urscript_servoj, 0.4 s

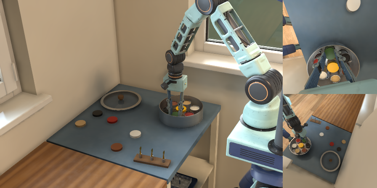R joints 9 35 -9 115 11 31 57, 450 -127 70, 1 0 -100, 99 11 1, 34. Torso joints 381. Base. Camera -253 1245 990, 48 -74 -47, -85 -52 -5
servoj([0.1581, 0.6086, -0.1654, 2.0084, 0.1906, 0.5340, 0.9989])
rq_move(192)
set_torso([0.381])
set_base([0.000, 0.000, 0.0000])

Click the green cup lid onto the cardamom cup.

servoj([0.1550, 0.6386, -0.1657, 2.0023, 0.1911, 0.5162, 1.0019])
rq_move(210)
set_torso([0.379])
set_base([0.000, 0.000, -0.0001])
